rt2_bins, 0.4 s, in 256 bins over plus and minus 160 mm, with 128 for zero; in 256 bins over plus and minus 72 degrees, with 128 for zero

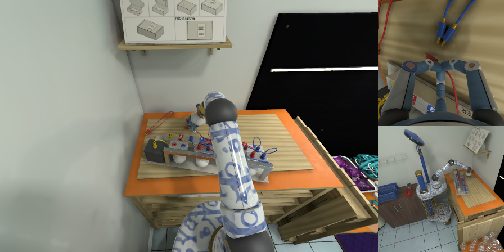R 681 98 904, 21 37 -91, -43 -80 -42, 0, tips 0 -5 133, 7 3 135, -7 3 134. Base. Head -3 46. Camera 21 147 1597, 70 -4 -72, -5 -100 0

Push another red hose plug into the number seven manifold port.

0 128 128 134 128 128 128 255 128 128 128 128 128 128 128 128 128 128 128 128 128 128
